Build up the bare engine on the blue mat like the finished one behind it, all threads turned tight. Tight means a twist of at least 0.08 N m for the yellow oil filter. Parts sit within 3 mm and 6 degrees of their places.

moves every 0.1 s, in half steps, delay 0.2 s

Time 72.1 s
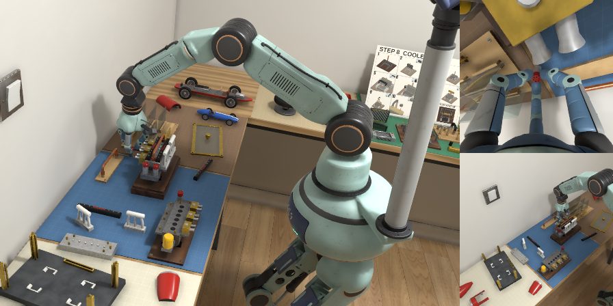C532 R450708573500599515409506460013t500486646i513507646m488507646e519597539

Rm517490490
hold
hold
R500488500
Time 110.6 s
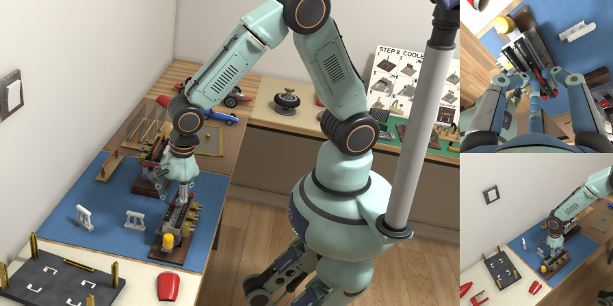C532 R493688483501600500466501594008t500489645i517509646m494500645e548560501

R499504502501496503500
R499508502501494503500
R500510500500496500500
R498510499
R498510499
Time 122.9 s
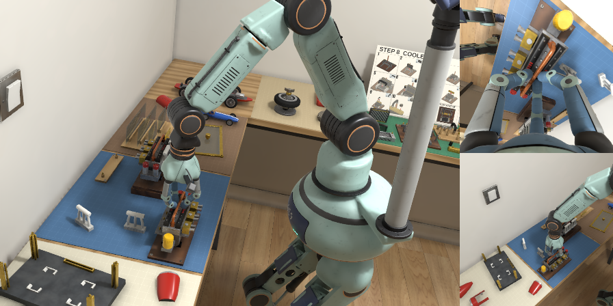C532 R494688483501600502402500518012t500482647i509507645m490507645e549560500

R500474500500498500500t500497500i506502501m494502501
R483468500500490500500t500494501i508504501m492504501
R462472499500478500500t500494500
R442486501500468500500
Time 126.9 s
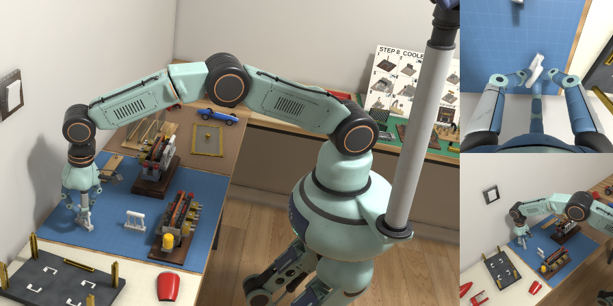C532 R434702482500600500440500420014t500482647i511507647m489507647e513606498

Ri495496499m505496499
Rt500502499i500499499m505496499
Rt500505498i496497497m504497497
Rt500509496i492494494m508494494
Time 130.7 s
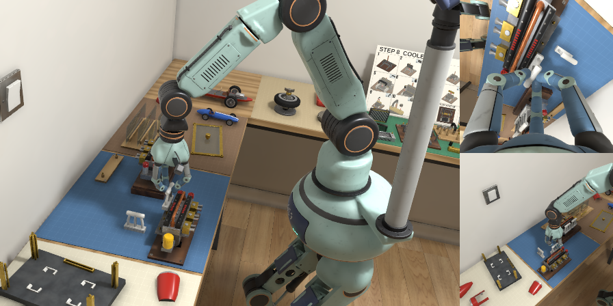C532 R486684492500600500402500519006t500481647i506504645m494504645e547560505

R503508497498496493500
R503510499498498493500
R500510500
R500510500
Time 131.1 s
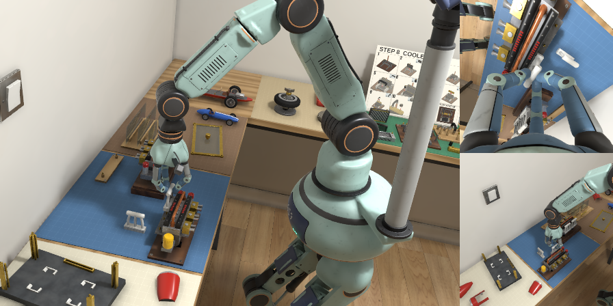C532 R486685492505600499402505517006t500481647i506504645m494504645e545562505

R500508500
R500508500
R500508500
R500508500
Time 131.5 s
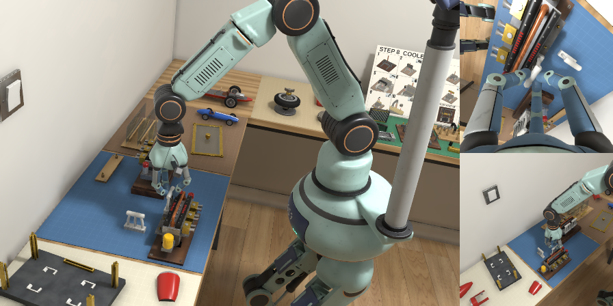C532 R486687492506600499402506517006t500481647i506504645m495504645e544563505

R502506501
hold
hold
R502502501t500512495i489493493m511493493
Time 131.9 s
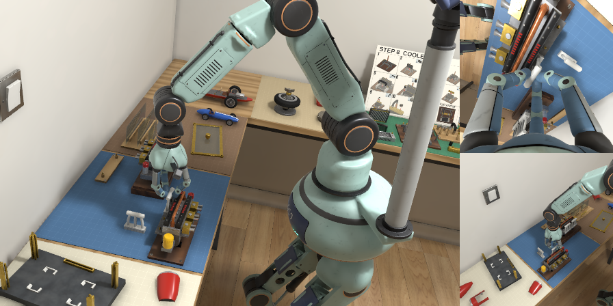C532 R486688492506600499402506517006t500482647i506504645m495504645e544563504

R502500501t500509497i494496496m505496496
Rt500502499i504502500m495502500
Rt500498500i512506501m488506501
Rt500497500i513506502m487506502
Rt500497500i513505502m488505502
Ri505502501m494502501
R500490500m499500500
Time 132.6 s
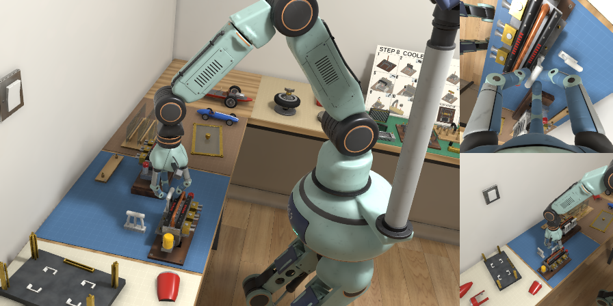C532 R487688492506600499402506517023t500479647i516510647m484510646e544563504

R498476499t500497500i502501500m498501500
R491466497499492502500t500496500m498502500
R479466493499482502500t500497500
R464478487501474503500
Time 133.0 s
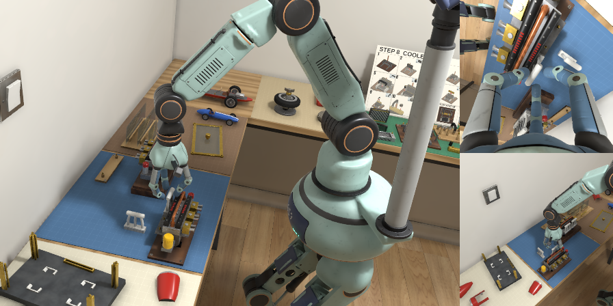C532 R486685492505600499401506516030t500477647i520511647m480511647e546561505

R451496483501470504500
R445512483499466504500
R446522483499466504500
R454534486501466504500
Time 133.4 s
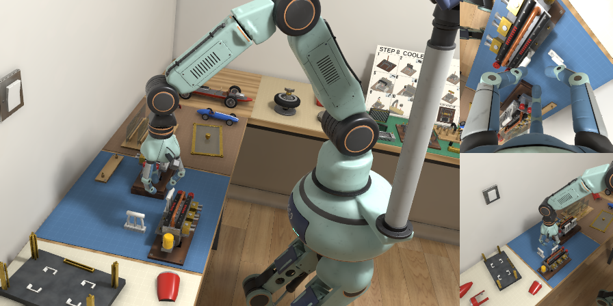C532 R478681489503600500400503496034t500475647i522512647m479513647e542565503

R464544487501466504500
R477546492501474504500
R489544496499484504500
R496534499
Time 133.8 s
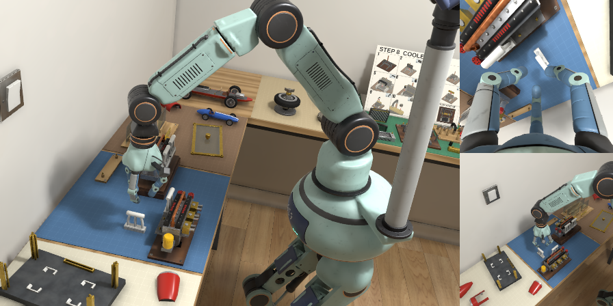C532 R469689486501600500404501471034t500475647i522512647m478513647e534572501

R500522500
R500510500
R500506500
hold
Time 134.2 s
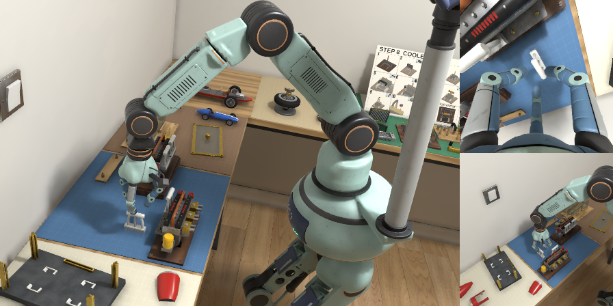C532 R468696486500600500406500467034t500475647i522512647m478513647e532575501

hold
R500512500
R498526499500502500500
R498528499
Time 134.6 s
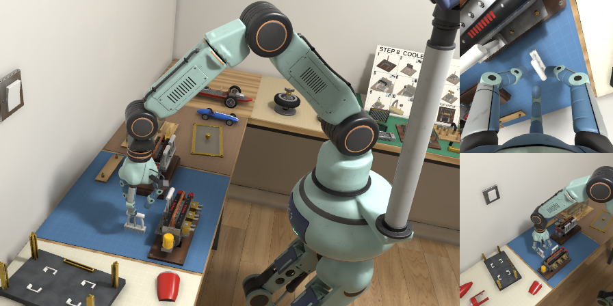C532 R468696486500600500406500467034t500475647i522512647m478513647e532575501

R500522500
R501512498
hold
R500500500
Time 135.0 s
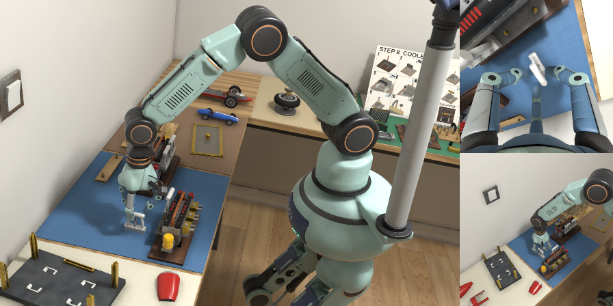C532 R468702486500600500405500468034t500475647i522512647m478513647e529578500

Rt500505500i494497500m505497500
hold
Rt500505500m505497500
Rt500505500i494497499m505497499
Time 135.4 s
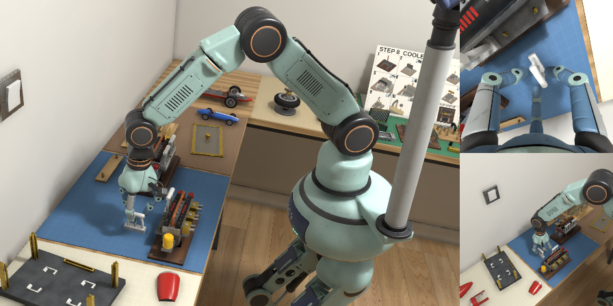C532 R468702486500600500405500468027t500478647i518510647m481511647e529578500

Rt500505500i494497499m505497499
Rt500505500m505497500
Rt500505500i500500499m500500499
Rt500506500i500500499m499501500
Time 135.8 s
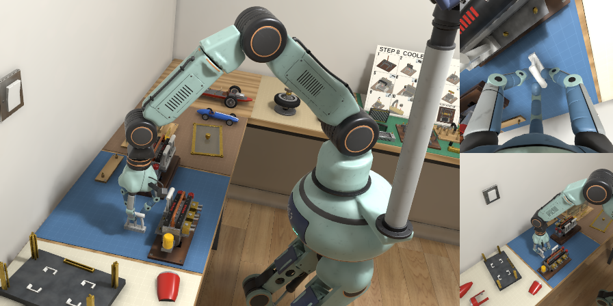C532 R468702486500600500405500468017t500483647i515509647m486508647e529578500

Rt500502499i497498499m502500499
Rt500503497i491494496m507496497
Rt500507496i485491493m513493495
Rt500510495i483490491m515492493
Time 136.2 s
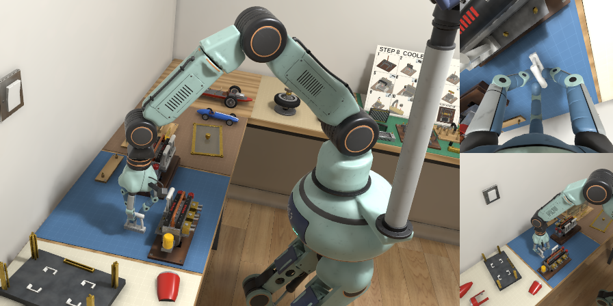C532 R468702486500600500405500468015t500486647i515509647m486507646e529578500

Rm512497495
Rm508501497
Ri485489491m507503498
Rm507504498
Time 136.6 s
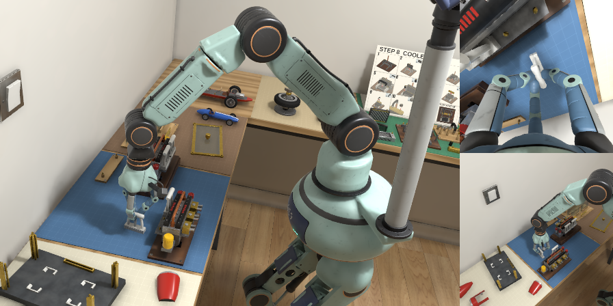C532 R468702486500600500405500468007t500490645i514509647m492501644e529578500

Ri486488491
R500498500i486487491m508505498
R500486500
R502474501500502500500
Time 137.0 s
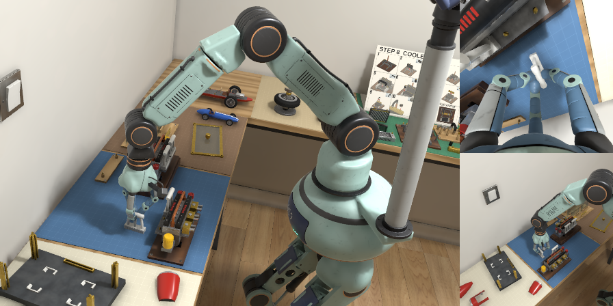C532 R468702486500600500405500468007t500490645i514509647m492502644e529578500

R503472499500510500500
R503476497500518500500i484491491m508497495
R505480498501526498500
R508480496500530500500
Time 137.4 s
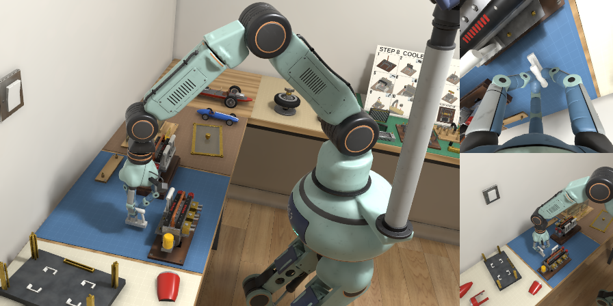C532 R468697485500600500403500475007t500490645i515509648m493502644e532575500

R508480494500532500500
R510480495500534500500
R513482494500534500500
R515480493500536500500i485489491m508500497
